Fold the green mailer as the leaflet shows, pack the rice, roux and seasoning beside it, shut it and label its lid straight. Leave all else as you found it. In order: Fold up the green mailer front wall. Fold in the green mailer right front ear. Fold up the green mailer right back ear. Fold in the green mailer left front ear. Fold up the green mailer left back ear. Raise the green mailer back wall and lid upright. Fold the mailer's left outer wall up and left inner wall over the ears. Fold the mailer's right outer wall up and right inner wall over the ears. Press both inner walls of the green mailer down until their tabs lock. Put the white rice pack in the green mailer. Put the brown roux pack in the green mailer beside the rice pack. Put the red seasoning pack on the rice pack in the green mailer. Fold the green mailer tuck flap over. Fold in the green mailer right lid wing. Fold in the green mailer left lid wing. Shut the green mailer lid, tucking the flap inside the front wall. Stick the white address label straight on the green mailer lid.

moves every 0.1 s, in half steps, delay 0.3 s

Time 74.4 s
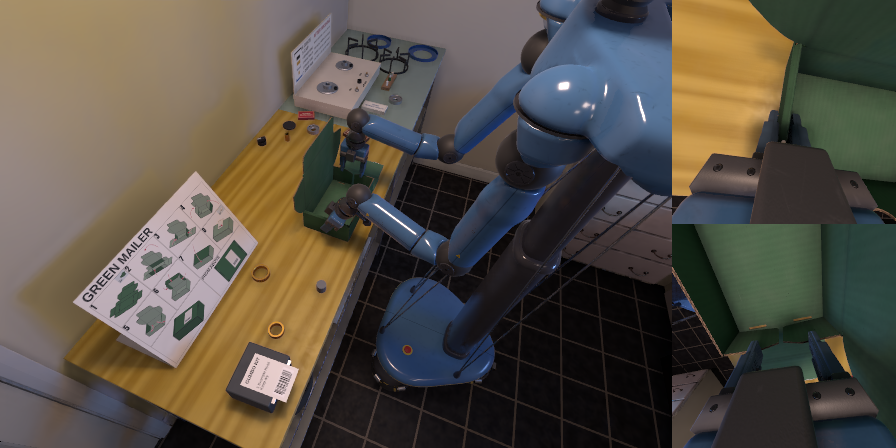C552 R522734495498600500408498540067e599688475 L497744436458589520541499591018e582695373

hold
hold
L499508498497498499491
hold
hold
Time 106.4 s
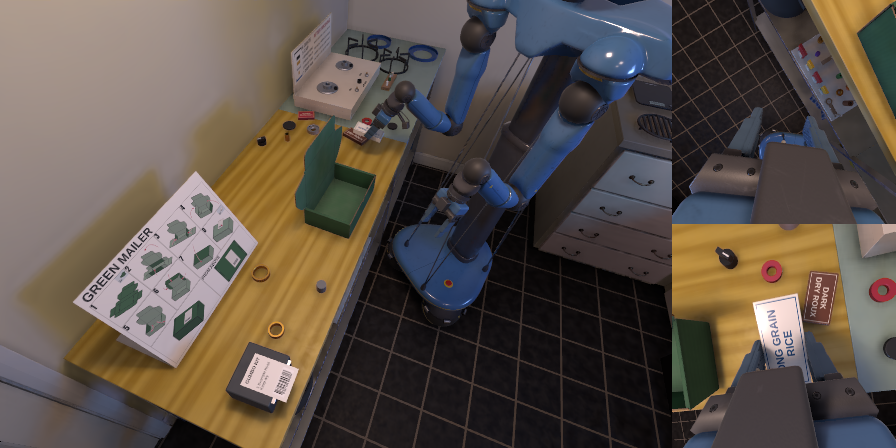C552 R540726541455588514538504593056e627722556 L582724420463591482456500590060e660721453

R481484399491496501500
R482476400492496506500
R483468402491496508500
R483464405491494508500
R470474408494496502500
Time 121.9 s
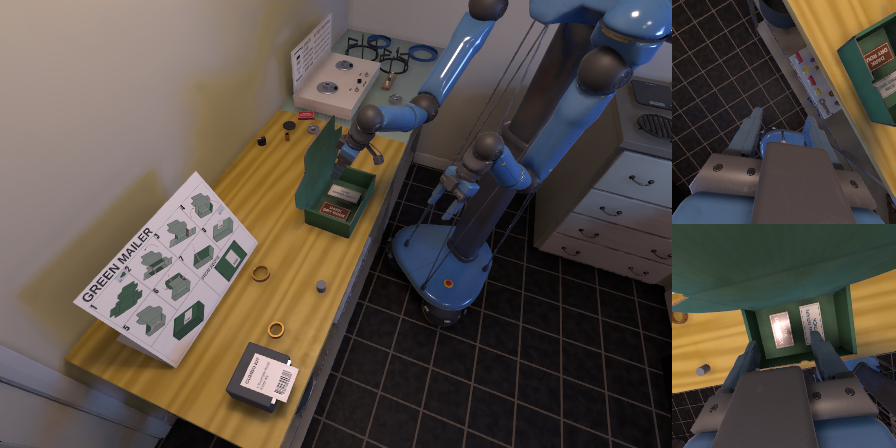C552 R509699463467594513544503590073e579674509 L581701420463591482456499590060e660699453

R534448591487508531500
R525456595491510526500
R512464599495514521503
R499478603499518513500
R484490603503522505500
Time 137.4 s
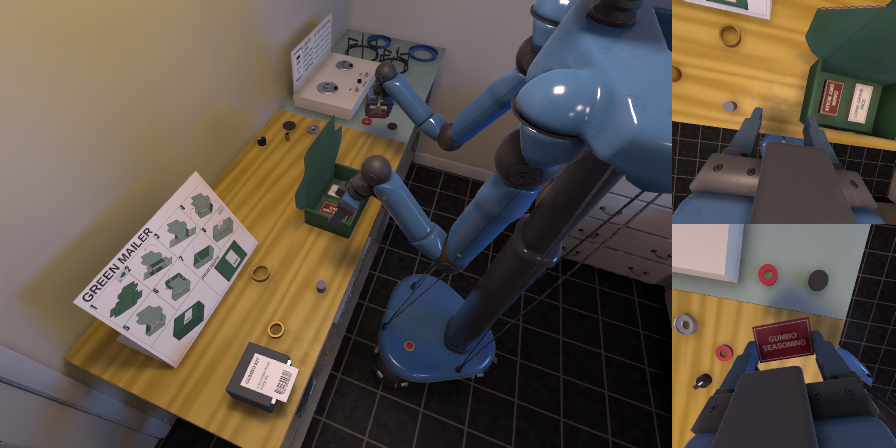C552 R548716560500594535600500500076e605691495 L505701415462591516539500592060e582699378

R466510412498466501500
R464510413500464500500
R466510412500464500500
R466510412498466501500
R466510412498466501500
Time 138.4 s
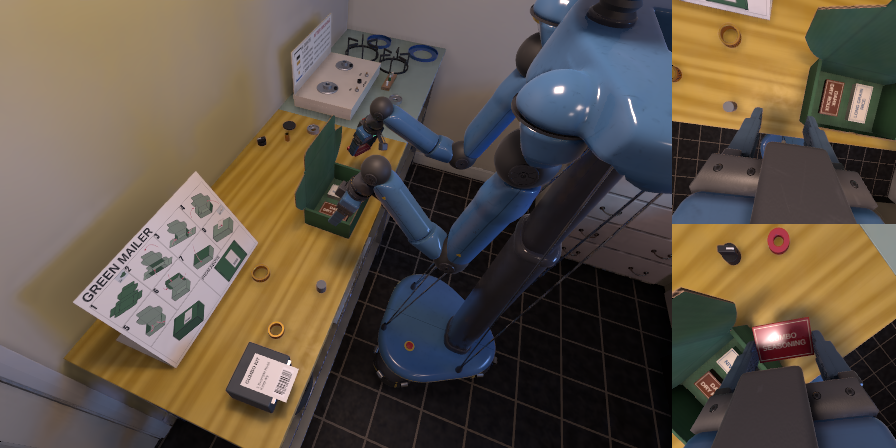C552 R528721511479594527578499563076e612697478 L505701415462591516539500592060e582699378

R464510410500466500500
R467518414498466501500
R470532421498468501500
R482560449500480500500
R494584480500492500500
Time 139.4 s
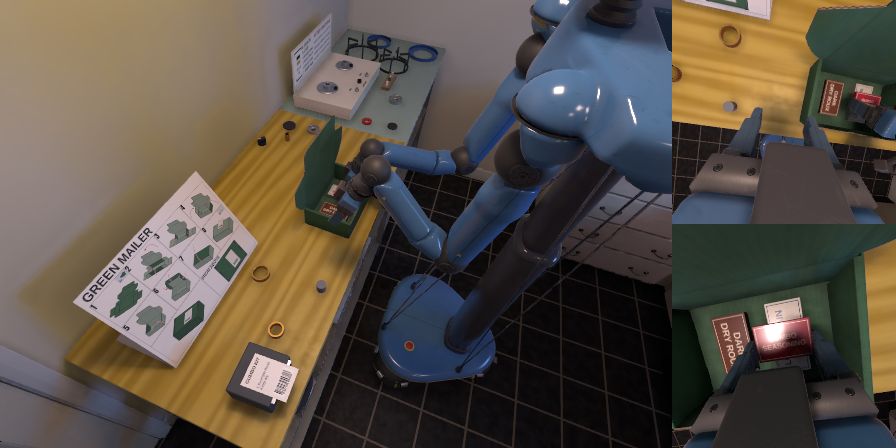C552 R515741477469594514541500591076e612697471 L505701415462591516539500592060e582699378

hold
hold
hold
hold
hold
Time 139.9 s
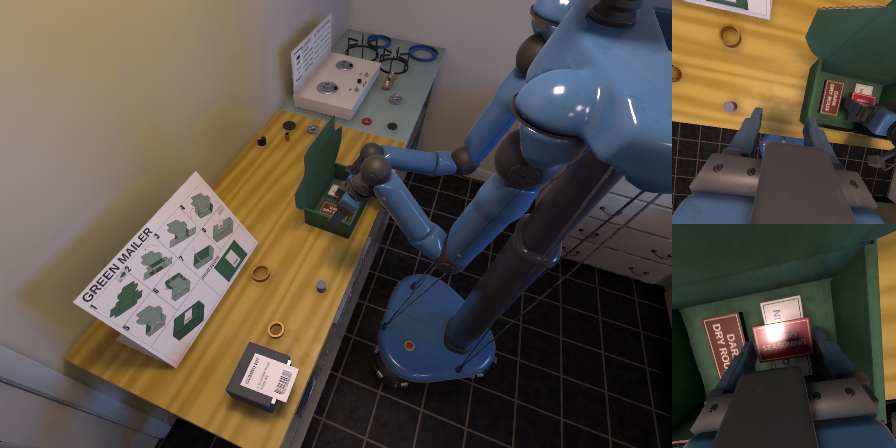C552 R515745477469594514541500591091e613697471 L505701415462591516539500592060e582699378

hold
R502482499 L498500504505494497500
R502460499 L495498511513488494496
R499432498 L489498520522482490500
R499412503500498500492 L485498525529474485493
R506418523497484502500 L483496529532470480500
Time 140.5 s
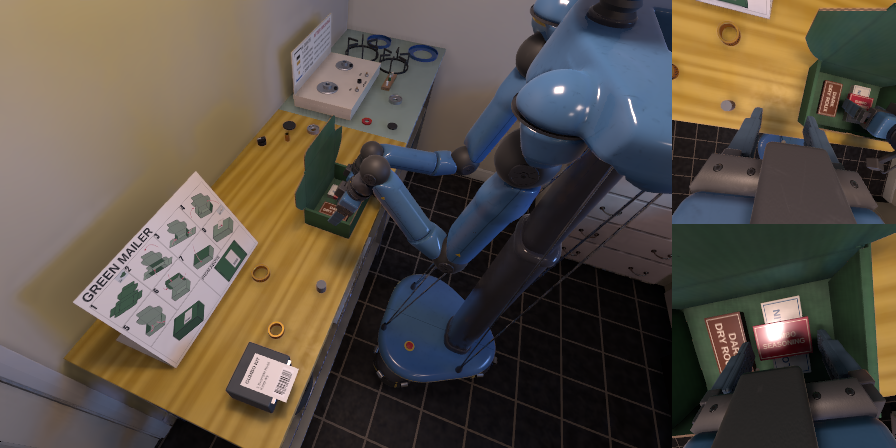C552 R515742477469594514541500591091e613697471 L505701416463591518536496593060e581699378

R515434543492466503484 L483496529532470476497
R523450557489456505500 L484496530531472471500
R523460562490452507480 L484494533530472469497
R523464562490452507500 L483494531528472466500
R523462562489452505492 L482494530527472462496
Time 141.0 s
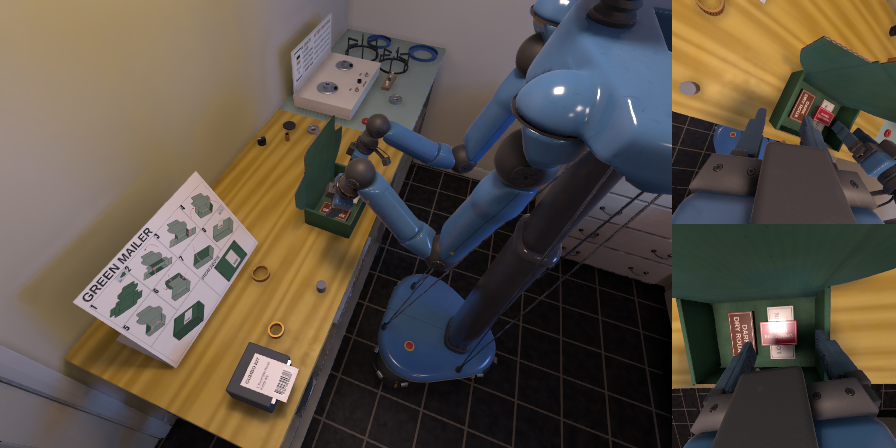C552 R517722483465594504524505597079e612697473 L501701423474590535508466594050e575698380

R523462562489452505500 L481494528524474461500
R524462559491452508491 L481492528523476460500
R524462559495456513500 L479486529521476461500
R524464559498460521495 L479478529520474459496
R510464554501462526500 L479470526519476460500
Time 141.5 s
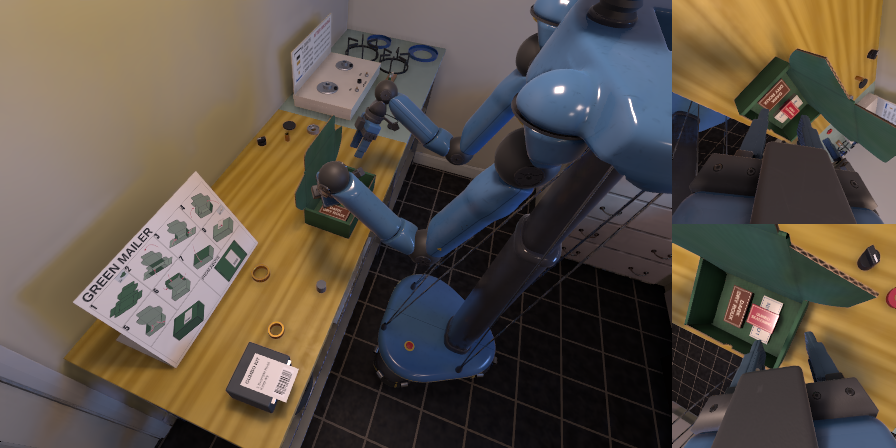C552 R524711500463590477478515596052e611696482 L496699432493585553470448580043e564695382

R493466546504462527500 L478462525519476460500
R473468535504462524500 L476456522518476459500
R456472528505460521500 L472452519515478455500
R446474523505458521500 L470450521514480454500
R446476520504460519500 L472448522514482454497
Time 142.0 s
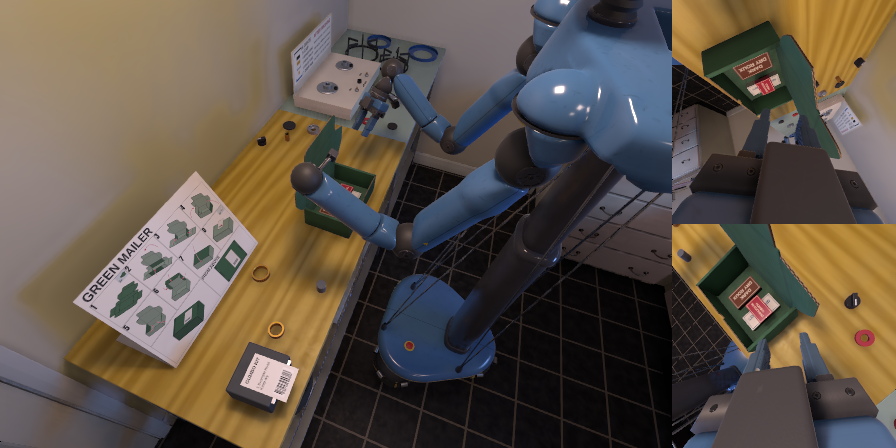C552 R526702515456581462441506580044e607693493 L490691439510573568433454559039e551690383

R460480516503468515500 L473448521511486453500
R476486512502478510500 L474448518508488455500
R489492505 L480458514505492465500
L490474510503494476500
L496488505502496489500
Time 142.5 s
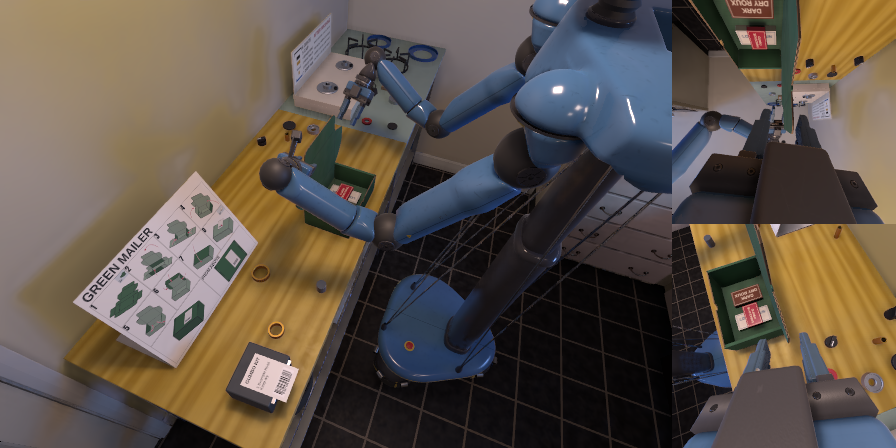C552 R514695520459576449417492555044e595684504 L482678445527556579411484542036e537681384

hold
R500500500500500500500
R500500500
hold
hold
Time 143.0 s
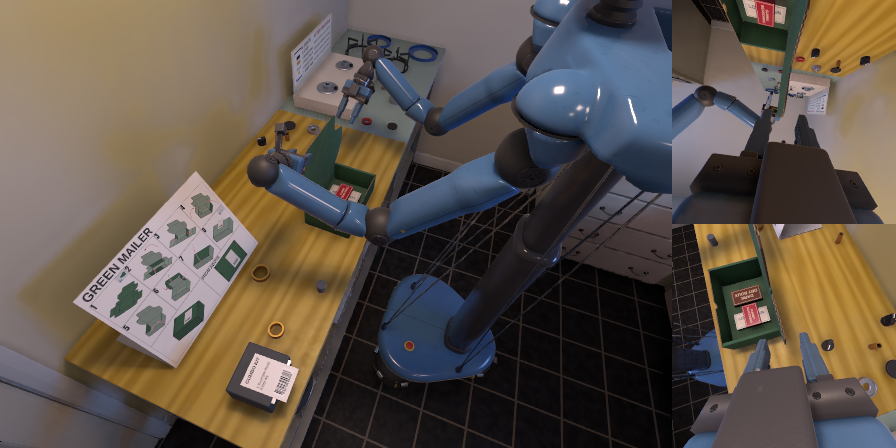C552 R513695521459575448416491553044e594683505 L479673447532550581408497538036e532677385

R503500501 L502498499
hold
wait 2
R498508494499498498495 L503504508502502499497
R495518489499494496500 L508510519501502497493
R490530482499492491492 L514518531499502498500
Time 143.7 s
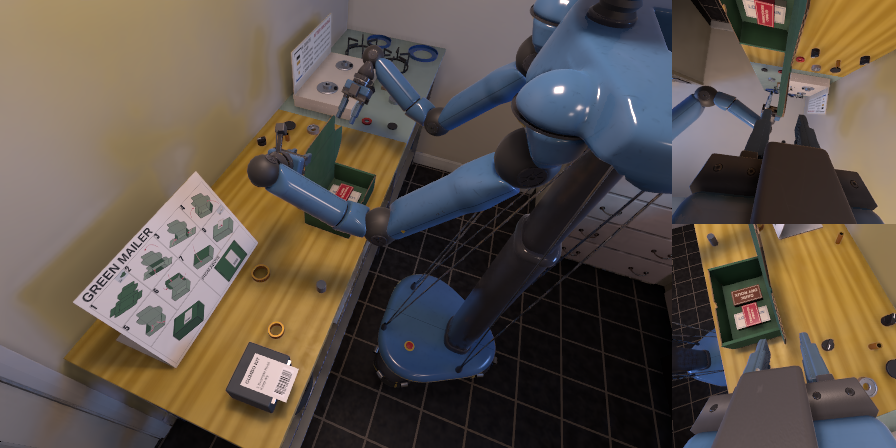C552 R513695521459575448416491553044e594683505 L479673447532550581408497538036e532677385

R488536476498490490500 L517522539499502498495
R491530480497490492492 L514518534499502498500
R493520486498494494500 L512512524499502498492
R497510492501498497492 L508506511
R501502497500500500500 L504502502500500500492
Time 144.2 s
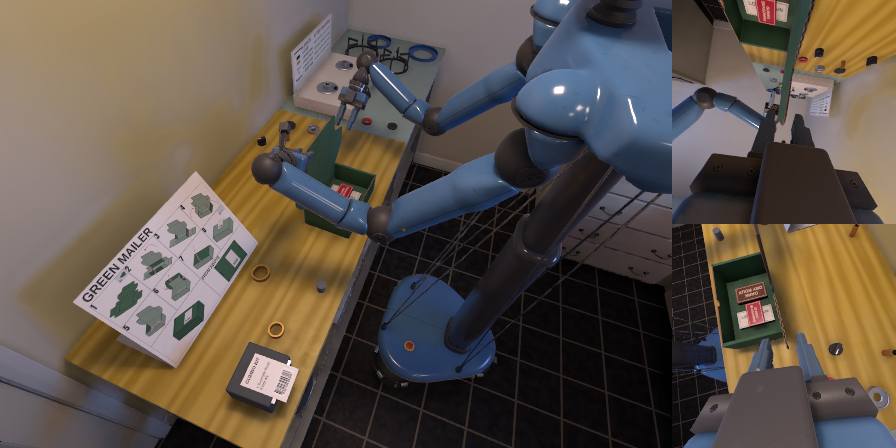C552 R511701517467576445412496548036e591682504 L482676453534549580408498540026e534678388

R502500499500500500492
L500498500500500500497
R500498500500500500495
L500500500500500500497
R500500500500500500497
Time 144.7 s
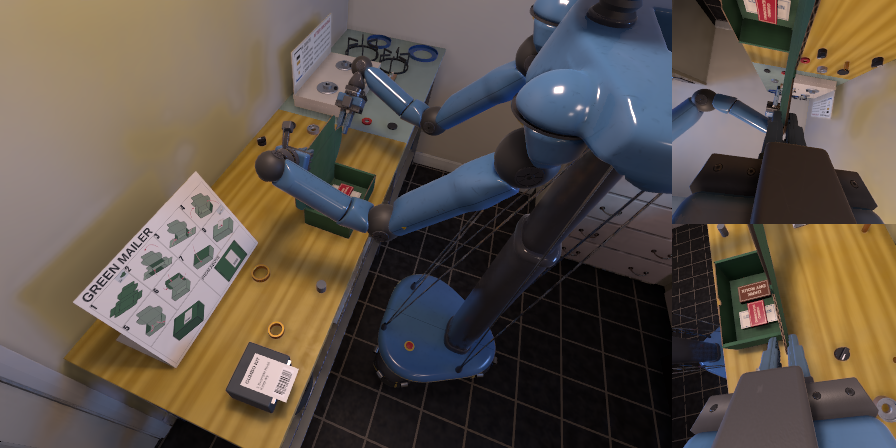C552 R510704515470577443411499545013e590681504 L484678456535549580409499541009e535678389

hold
hold
R500500500500500500497 L500500500501500502500
L503500498503500508500
L507500495508500519500
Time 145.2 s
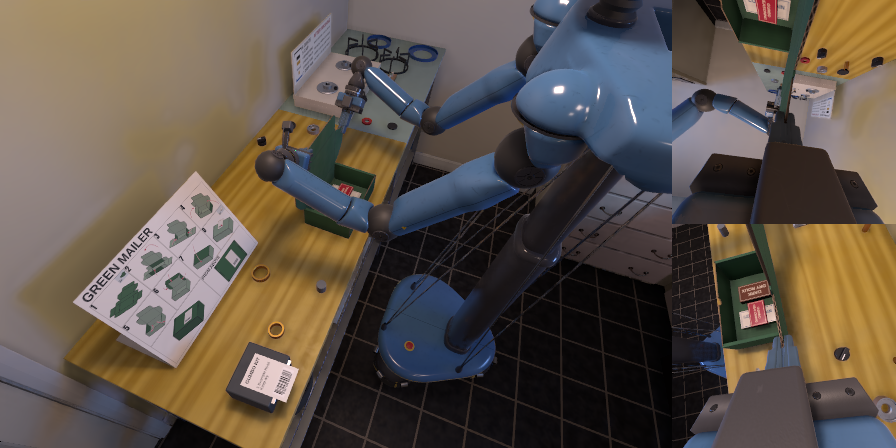C552 R510704515470577443411499545003e590681504 L484678456535549580409499541002e534678389

L514502493513500532500
L519504492518500543500
L520508491523500550500
L520510491522502553500
L519512492522502553500
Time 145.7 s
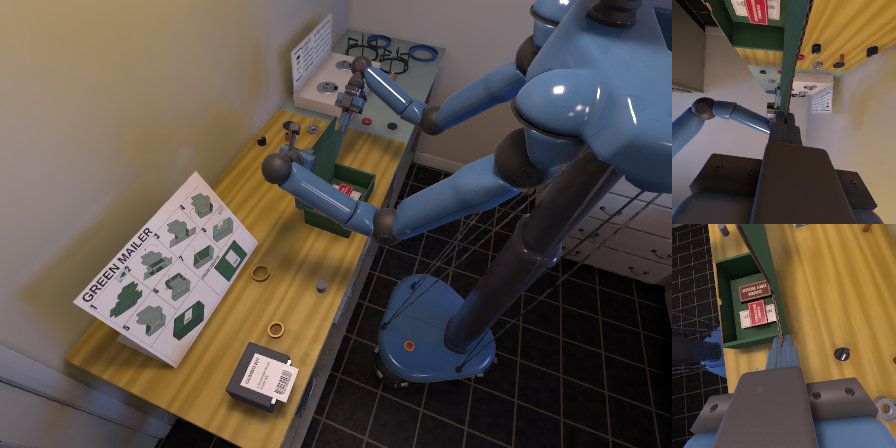C552 R510704515471577443411499545002e590681504 L485678456528549583410484540002e539682387

L517514493524500552500
L517516493524500552500
L515518494521500551500
L514520495521500551500
L511522495522500553500
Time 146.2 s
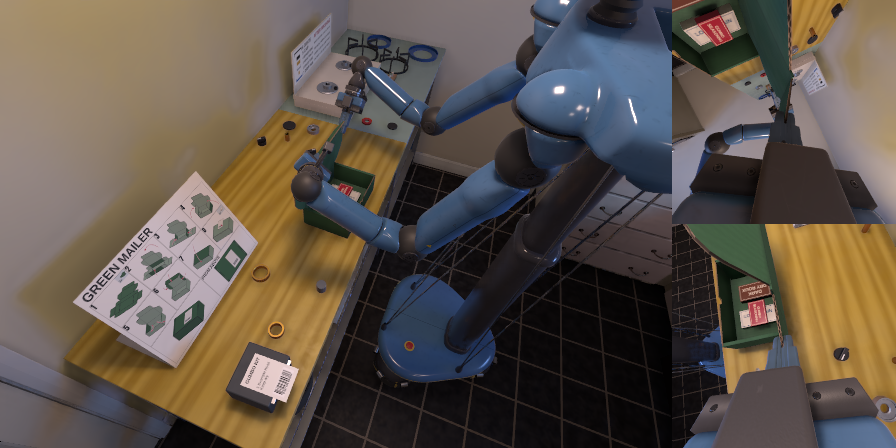C552 R510704515470577444411498545002e590681504 L491681453507538592429437532002e556692382

L509522496521500551500
L508522497523500550500
L504522499524500552500
L503522501521500551500
L500522500521498551500
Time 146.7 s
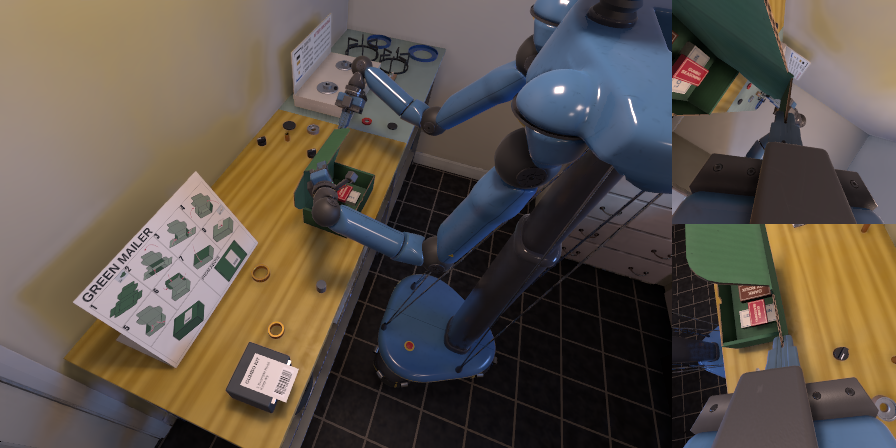C552 R510704515470577444411498545002e590681504 L494686452493518598468407515002e573698377

L498522501522498553500
L497522502522498553500
L493522505522498553500
L491520504521498551500
L491516504521498548500
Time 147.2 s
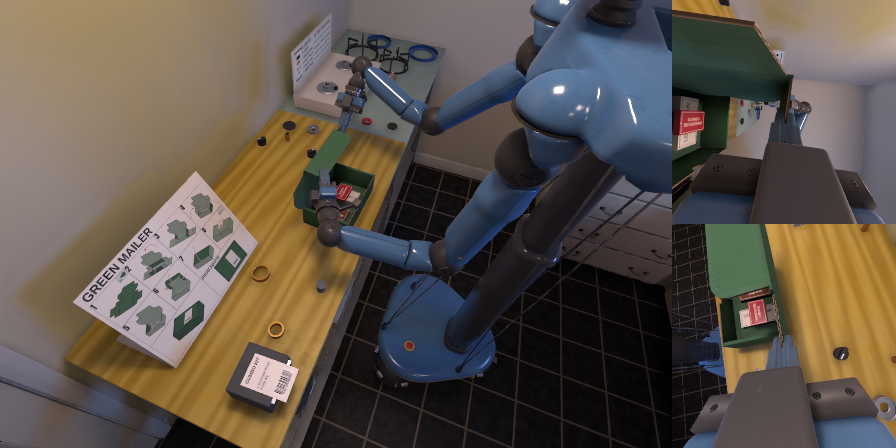C552 R510704515470577444411498545002e590681504 L495693451491492599515401493002e578698376

L492512506517498539500
L495506503510498525500
L500498500501498504500
L506492498495498486500
L509484496487498468500
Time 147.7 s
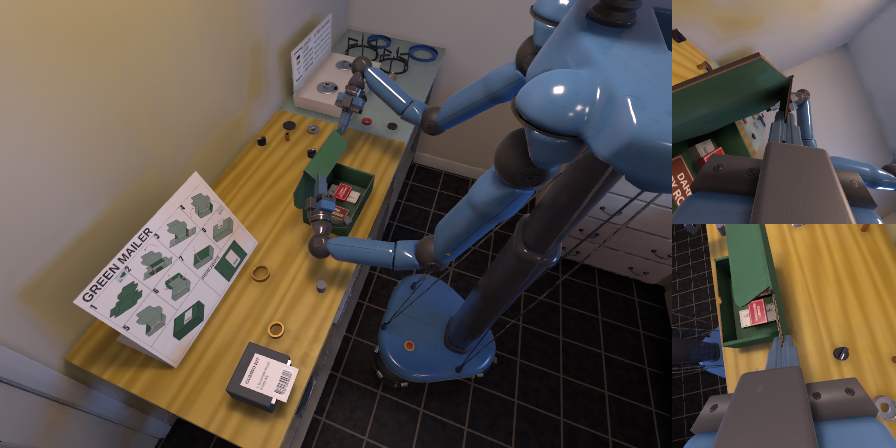C552 R510704515470577444411499546002e590681504 L492698452499471596555420476002e569696378

L512478496480500453500
L510476498478500447500
L508476497478500447500
L504474499478500447500
L503474501478500447500
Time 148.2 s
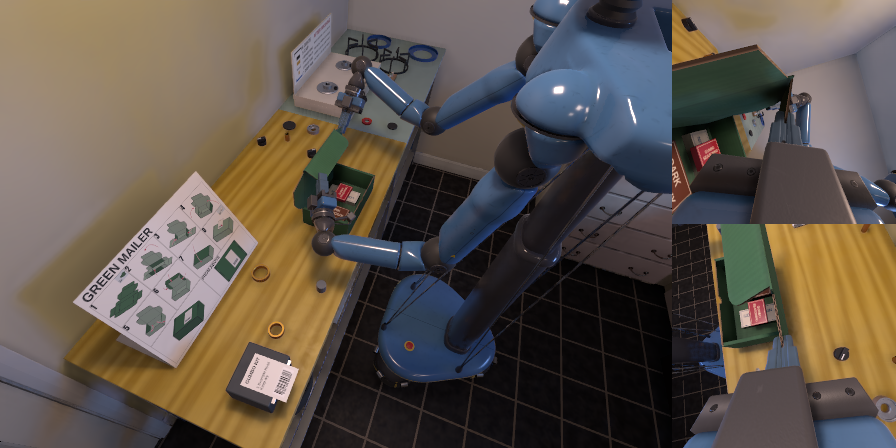C552 R510704515470577443411499545002e590681504 L494696452494481598538409484002e575698377

L498474501478500447500
L497476502479500449500
L497480502484500460500
L499488503490500475524
L501494502496500488500
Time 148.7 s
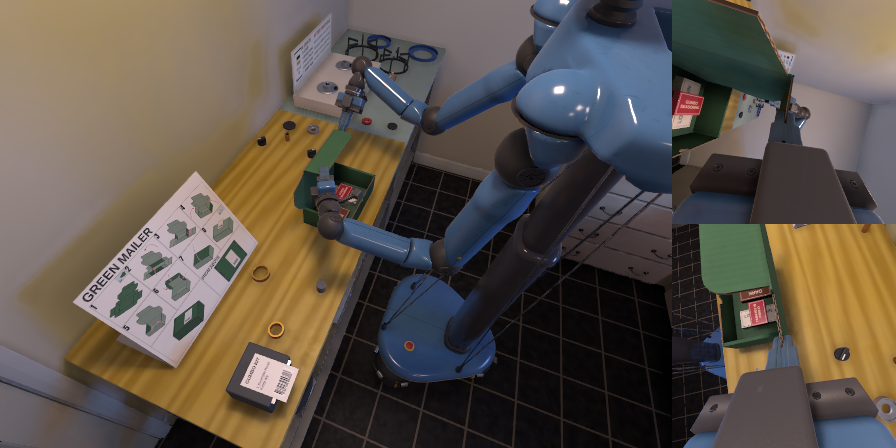C552 R510704515470577443411499545002e590681504 L495689451490508599488401507002e577698376

hold
hold
hold
hold
L499498498
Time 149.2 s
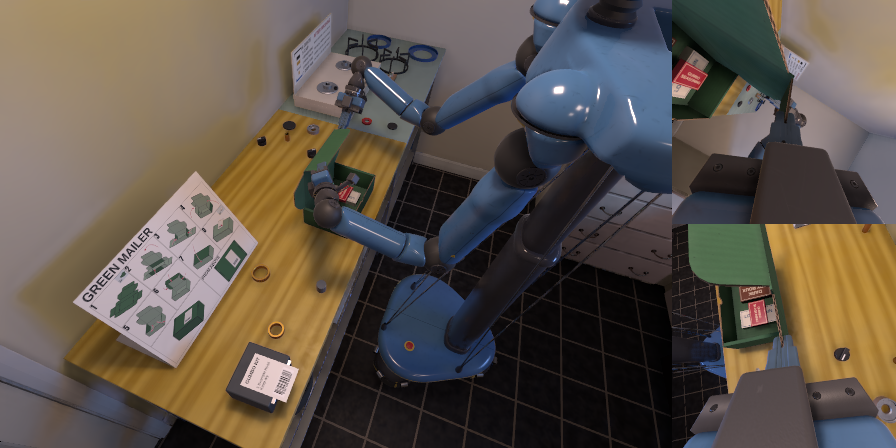C552 R510704515470577443411499545002e590681504 L494686451493519598466407515003e573698377

L500494483499500498500
L502492464497502499503
L500492451494506509500
L497492446490512521505
L494500460487518534500
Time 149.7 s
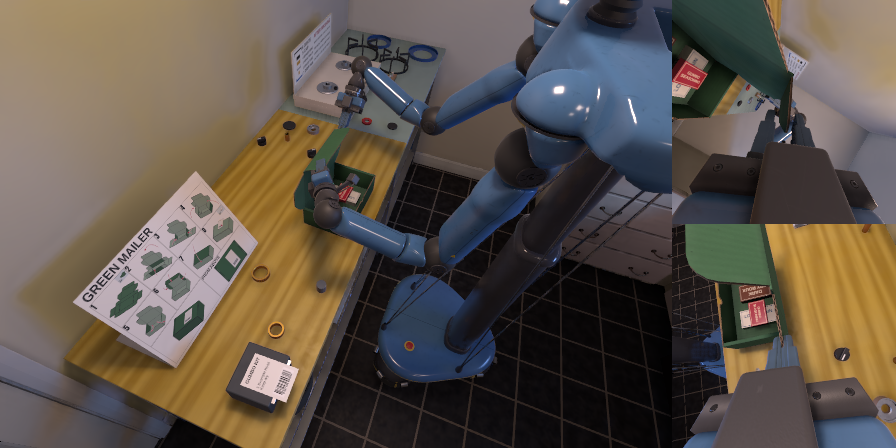C552 R510704515470577443411499545002e590681504 L494685450493519598466407515026e573698377

L490506478485520542507
L488510486486520544500
L486510488486520544506
L488510486485522545500
L488510486485522545500
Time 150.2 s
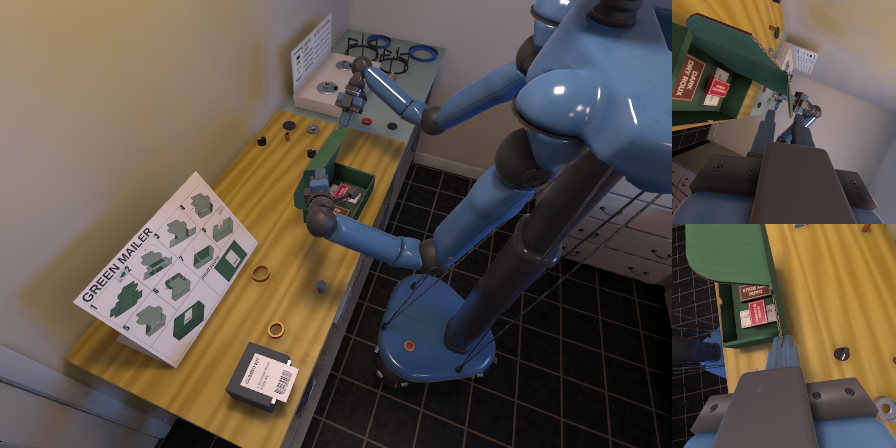C552 R510704515470577443411499545002e590681504 L493685439499527596491404527030e568696375

L487510485485520545500
L487510485485520545504
L485510486486522544500
L485508489488524542500
L486508490488528542500
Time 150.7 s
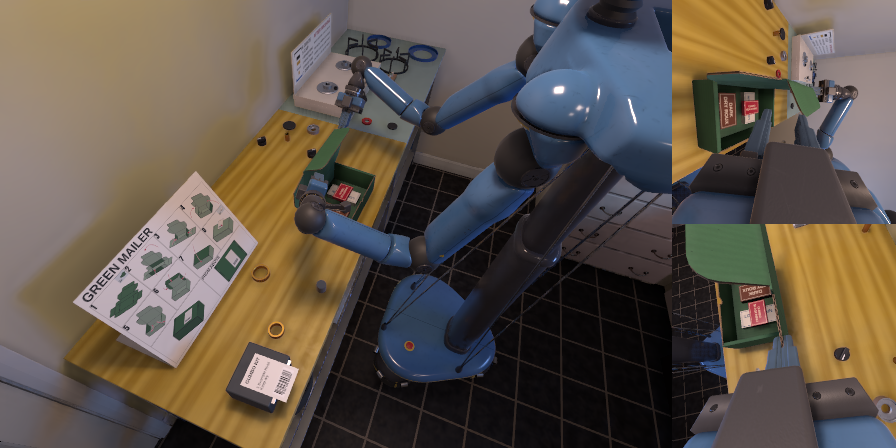C552 R510704515470577443411499545002e590681504 L489688435504541591537415537036e561694376

L484508494489532540500
L482508495490536534500
L482506498491538533500
L480506499491538533500
L480506499491538533500
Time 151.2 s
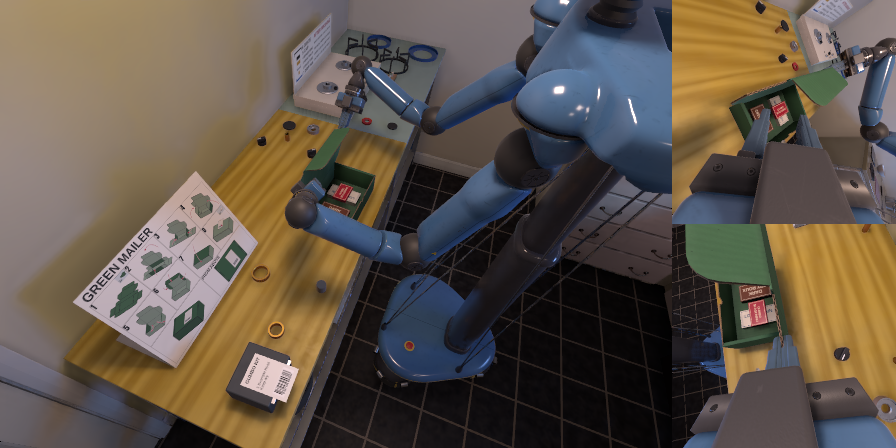C552 R510704515470577443411499545002e590681504 L485691432507553585576442530040e554692376

L480506499492534535500
L481506496492532537503
L481506496493532539500
L480506499491530540500
L480510502490530538500
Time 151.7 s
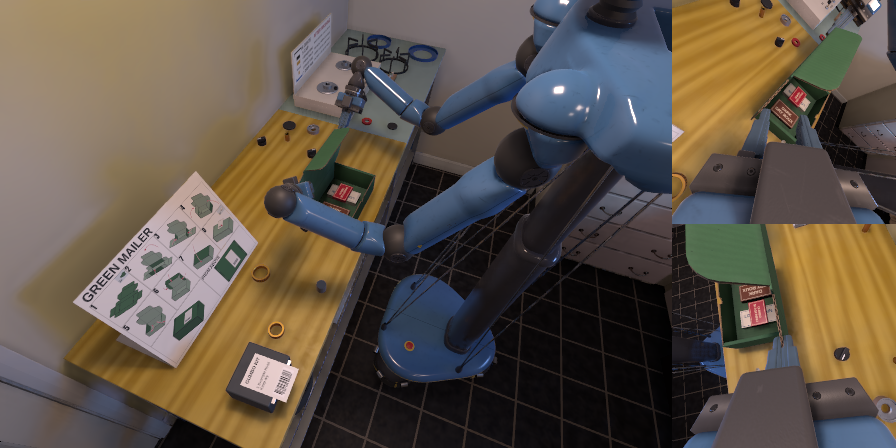C552 R510704515470577443411499545002e590681504 L480693432517563576596471503040e543686379

L482516505490532534492
L495530518491526516500
L507542531492518498500
L511536529495510493496
L508524519497504495500
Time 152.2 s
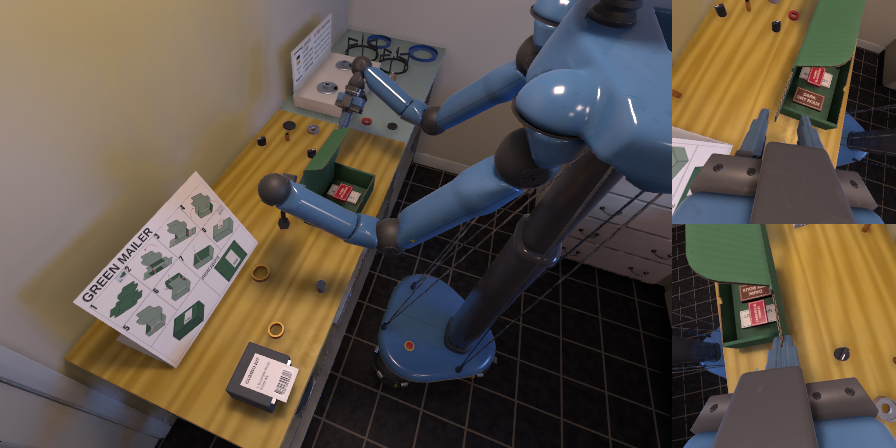C552 R510704515470577443411499545002e590681504 L474696432514575565596505474043e539683382

L504512509
hold
hold
hold
L502498499500500500492
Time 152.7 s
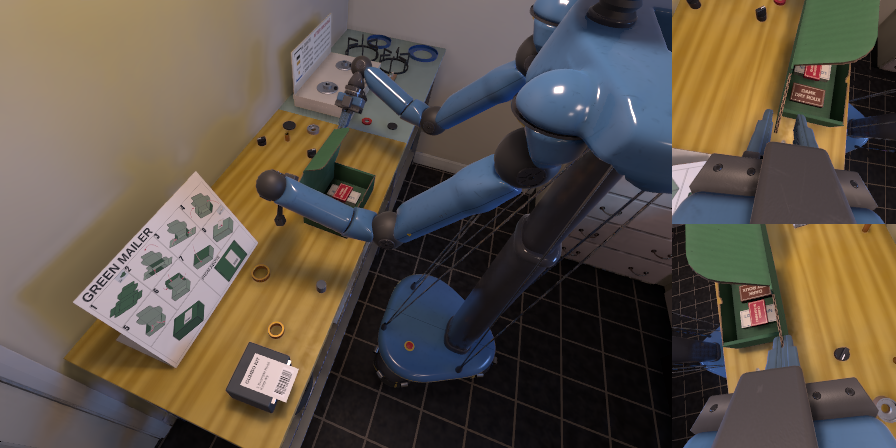C552 R510704515470577443411499545002e590681504 L476704438521577560593502465032e538681385

hold
L500500500
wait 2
L500500500500500500492
hold
L502498499500500500493
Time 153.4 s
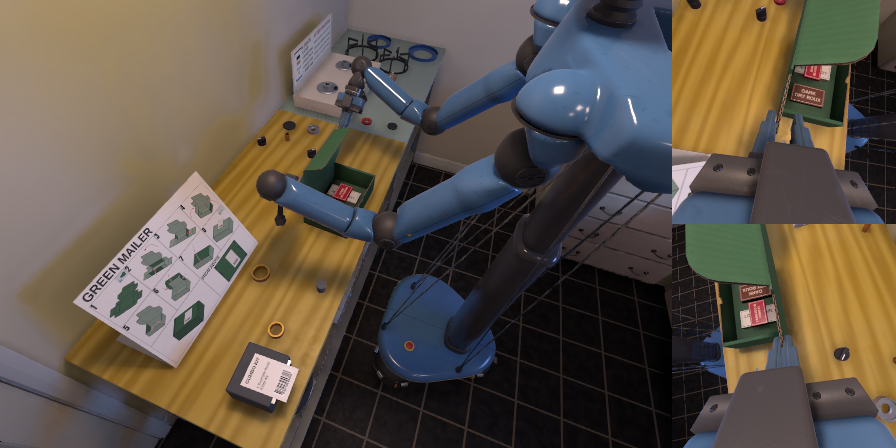C552 R510704515470577443411499545002e590681504 L476704438521577560594502465024e538681385

hold
L500500500500500500497
hold
L500500500500500500497
hold
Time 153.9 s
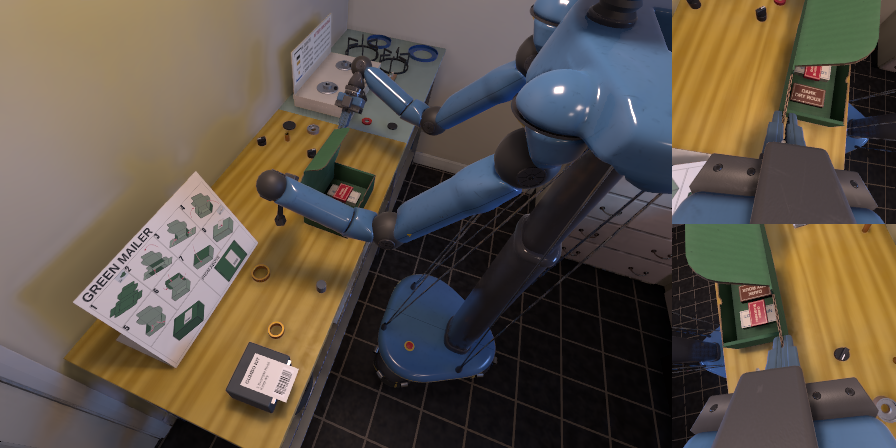C552 R510704515470577443411499545002e590681504 L476703438521577560594502465003e538681385

hold
R502500499500504500500 L503500501500496500500
R505500497499512503500 L504500499500488500500
R510500493499526503500 L507500500501478502500
R514500488501540504500 L510500498502466503500
R516500484501548504500 L516502499503456505500
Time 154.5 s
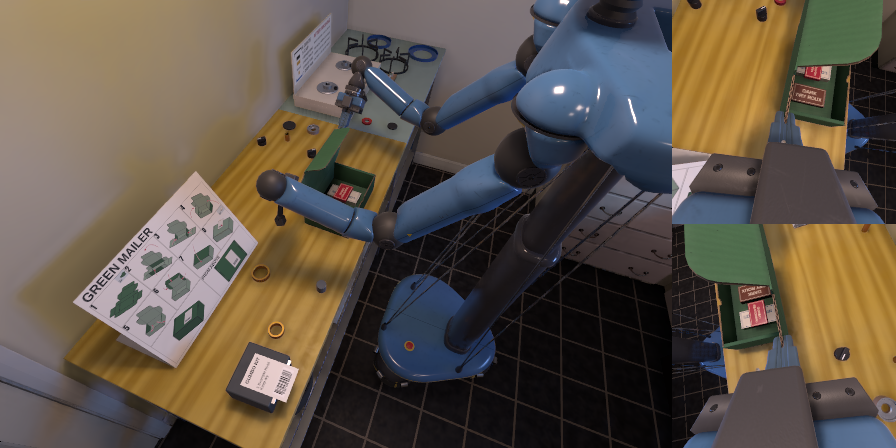C552 R510704515470577444411499546002e590682504 L476703438521577560594502466003e538682385

R516500481499550506500 L520502498504450502500
R516502481498550504500 L523502501503450501500
R514502481499550503500 L522502504503450501500
R511502480499550503500 L522504504503450501500
R510502479497550502500 L522504507503450501500
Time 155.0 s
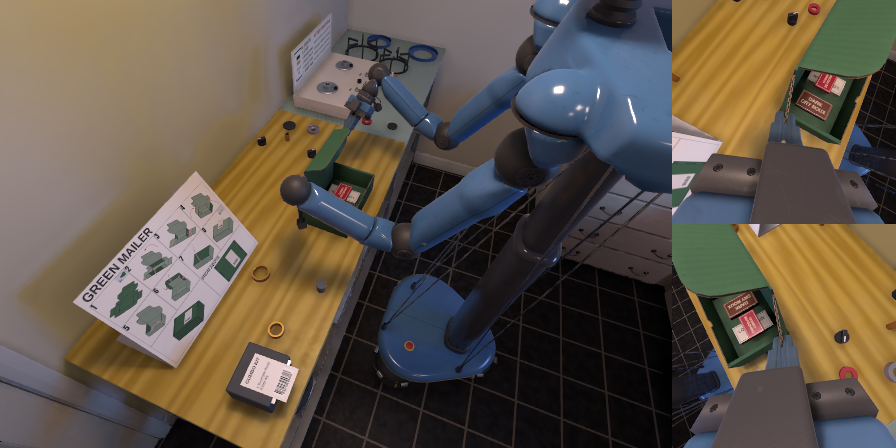C552 R514704512449576459434496575002e604691494 L479704437498576565600504499003e552690382

R508502477497550502500 L523504508503450501500
R507502478497550502500 L521504510503450501500
R504502478497548502500 L520504511504452499500
R502502479497548502500 L517504515504452499500
R500502478497550502500 L516504516504452499500
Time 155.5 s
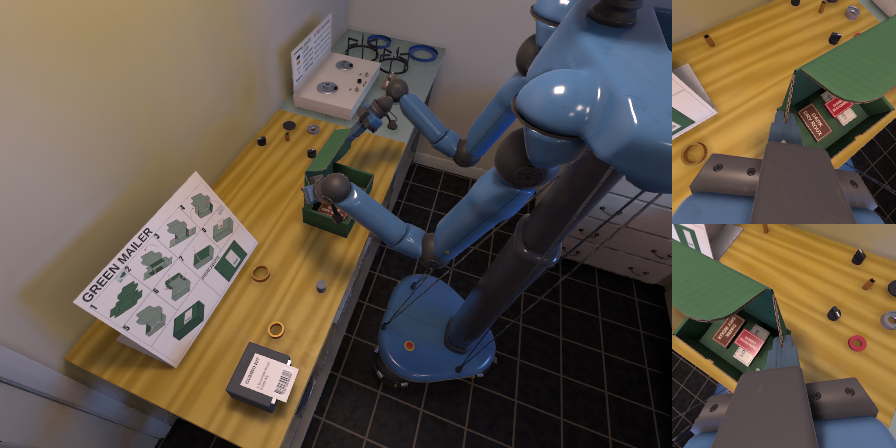C552 R517704506433573487477496597002e619698480 L485704438466573559589505546003e572697380

R498502480495550503500 L516504516504452499500
R500504478497550507500 L517508515507452503500
R502508479498548511500 L520510515509452506500
R512514479503538522500 L526518506513462515500
R526524482511520534500 L531528493519480531500
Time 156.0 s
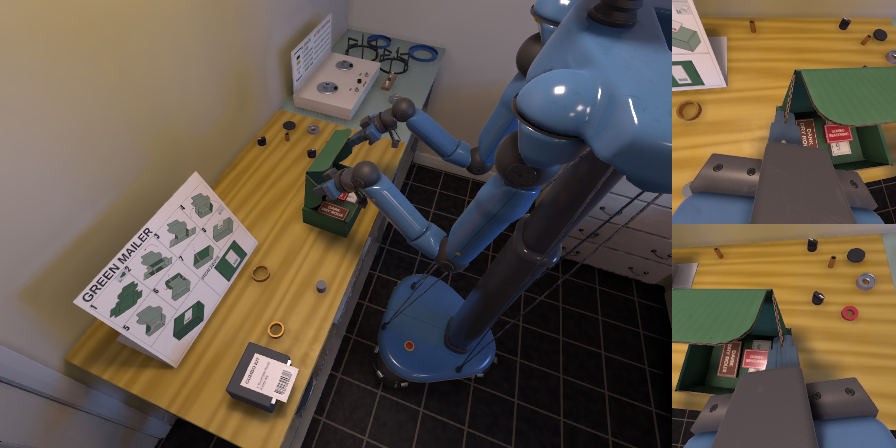C552 R518705500432571518524498597002e627699474 L490704442442571539558502582003e583699378

R537534484518506543500 L535538483521494541500
R540538487519502545500 L534542479521498544500
R531534488517500539500 L529540482517498539500
R520530494513502530500 L518536487513498530500
R512528496510502525500 L510532493510498522500
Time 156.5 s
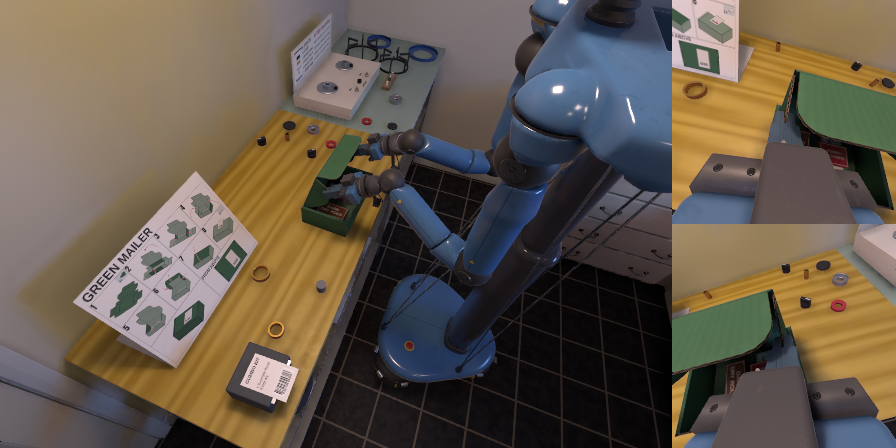C552 R522710495423549542549503587002e645699472 L498709443418549531534497594003e597699366

R509526499509502523500 L507528493509498520500
R510522498508500521500 L509526492509498520500
R512518496508500519500 L510524493510498518500
R509514496505502514500 L508518494506498513500
L504510495503498505500
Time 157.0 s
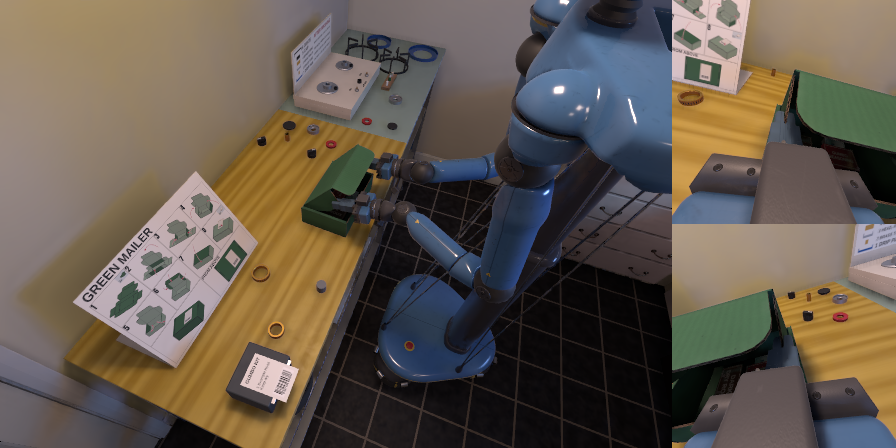C552 R527718492413519546548505588002e657696475 L503717440409519536536495593003e604696355

R500500500501500502500
hold
hold
hold
hold
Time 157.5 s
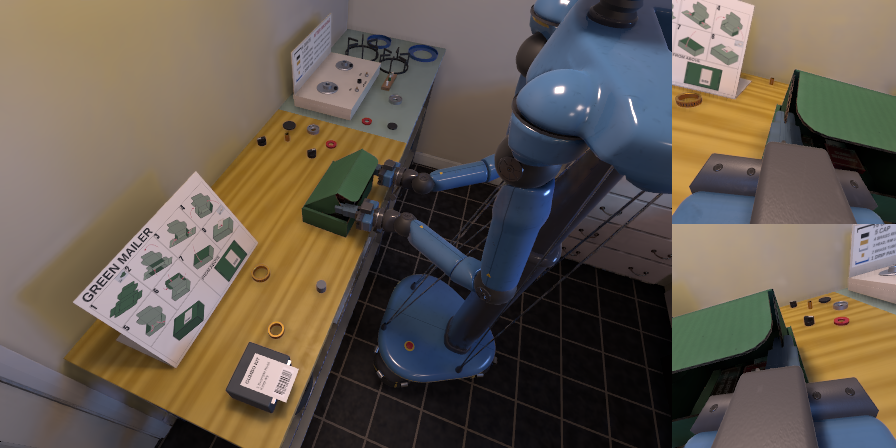C552 R529721491412507547547506588002e657696475 L505721439407508537536494593002e604696354

hold
R500496500
hold
L497502499500500500500
R498498501498500501500
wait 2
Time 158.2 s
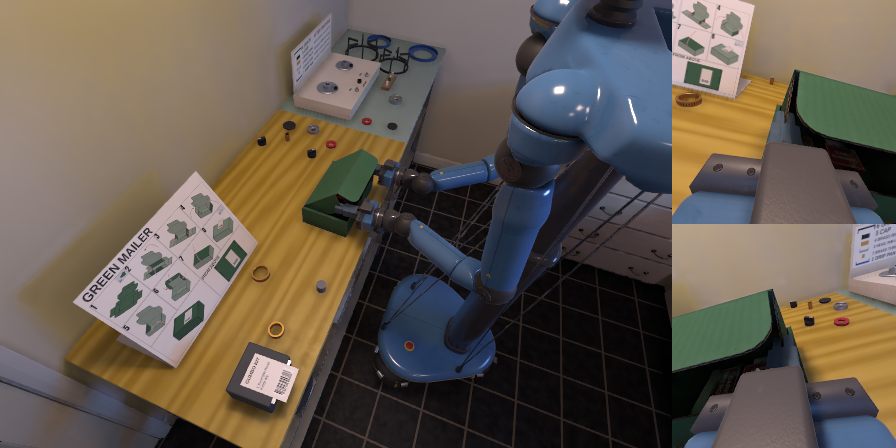C552 R529721491412507547547505588002e657696475 L505721439407508537536494593002e604696354

L498502497500498500522
hold
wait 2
L497500499
hold
hold
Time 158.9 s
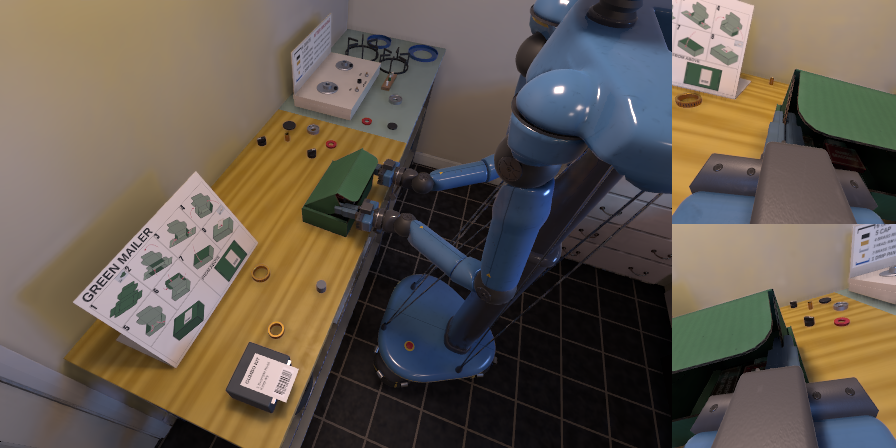C552 R529721492412508547547506588002e657696475 L505721439407508537536494593013e604696354

hold
L503500498
L517498493
L532496487499502498504
L538496471493508490500
R502498499 L535496456487514482506
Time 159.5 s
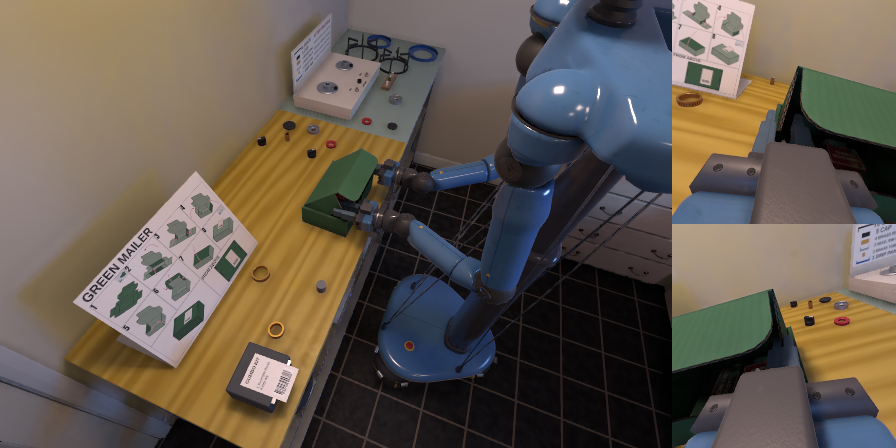C552 R529721491412508547547506588002e657696475 L505721439407508536536494593024e604696354

L523496462489514484500
L508496477493510490500
L499498484494508492500
L498498487493508493500
L498498490494506495500
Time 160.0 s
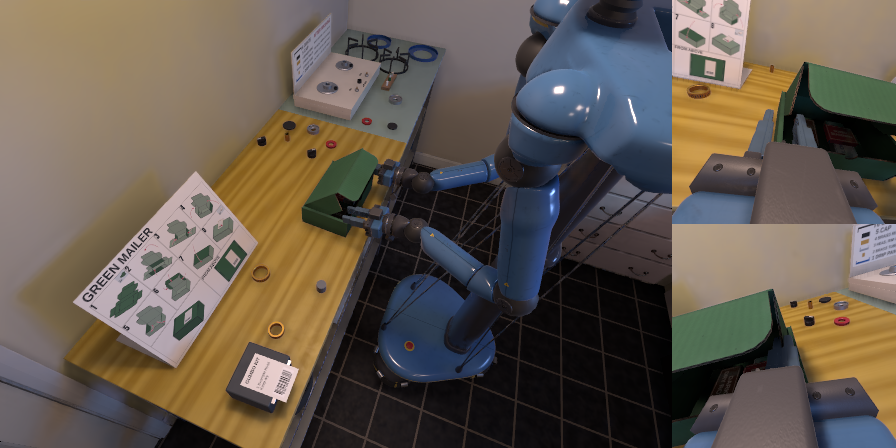C552 R529721491412508547547506588002e657696475 L513720431412519543543497590030e613692344

L499498491497504495503
L502498492497504495500
L502500492497504495504
L499500491498504497500
L500500493498504497500
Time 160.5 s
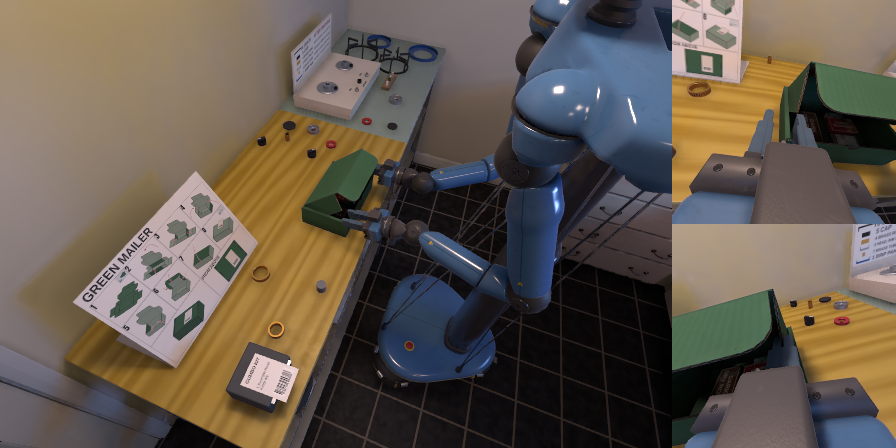C552 R529721491412508547547506588002e657696475 L513719427416527547548498588030e620690346

L500498493497504495500
L499498491495504496500
L499498491494504495500
L499498491493506493504
L499494491492506496500
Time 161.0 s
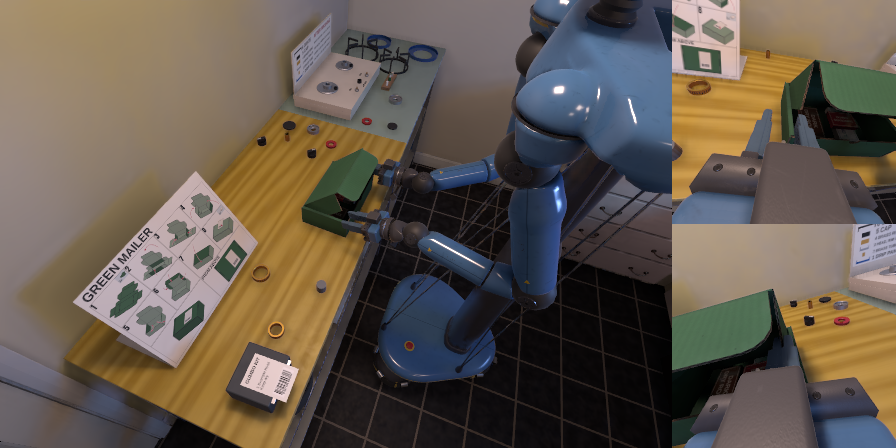C552 R529721491412508547547506588002e657696475 L513719425419532549551499586034e623689348

L499494488491508494507
L500494486487510492500
L497488485483514490507
L496478491472518491500
L493468497461522493507
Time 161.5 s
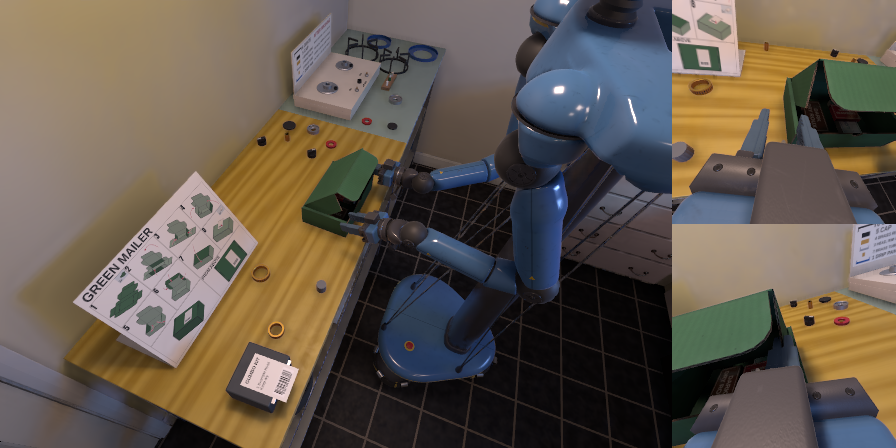C552 R529721491412508547547506588002e657696475 L513719422423540551556502583041e627689352

L488464501455522495500
L488462504453520496506
L491462504453520496500
L491462504453520496507
L490460507454522498500
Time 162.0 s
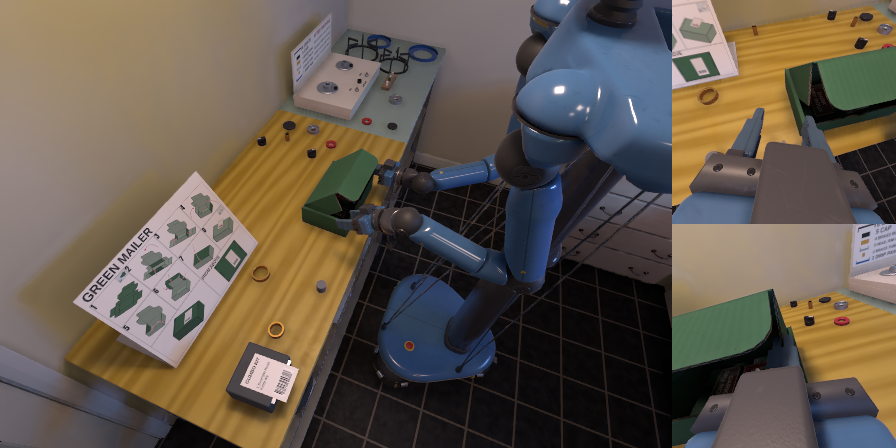C552 R529721491412508547547506588002e657696475 L511712420435559548570521569055e620693360

L494460512457524498506
L498468521462524497500
L501474533467524498507
L506480547473526499500
L507484556477528502506
